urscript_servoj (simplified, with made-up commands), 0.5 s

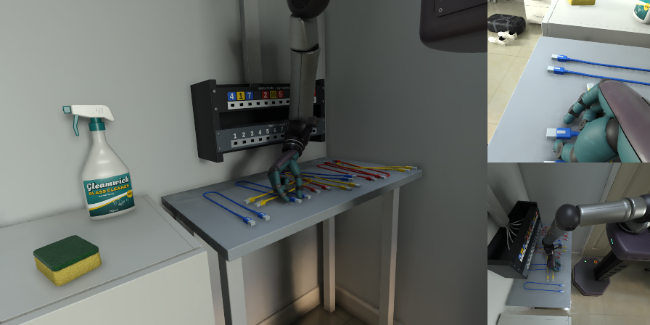R joints -15 92 -23 71 -101 -72 61, 441 129 795, -51 10 -85, 21 98 -1, 13, tips 15 27 124, 15 66 125, 6 44 74, -10 40 66, -21 39 60. Torso joints 870. Base. Camera -43 588 1031, 82 -53 -20, -56 -83 -8
servoj([-0.2654, 1.6048, -0.4040, 1.2334, -1.7668, -1.2569, 1.0607])
rq_move(222)
set_thumb([0.015, 0.027, 0.124])
set_index([0.015, 0.066, 0.125])
set_middle([0.006, 0.044, 0.074])
set_ring([-0.010, 0.040, 0.066])
set_little([-0.021, 0.039, 0.060])
set_torso([0.870])
set_base([0.000, 0.000, 0.0000])

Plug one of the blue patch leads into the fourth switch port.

servoj([-0.2639, 1.6163, -0.4026, 1.2220, -1.7651, -1.2527, 1.0627])
rq_move(240)
set_thumb([0.016, 0.032, 0.124])
set_index([0.016, 0.062, 0.125])
set_middle([0.006, 0.043, 0.073])
set_ring([-0.010, 0.040, 0.065])
set_little([-0.021, 0.039, 0.059])
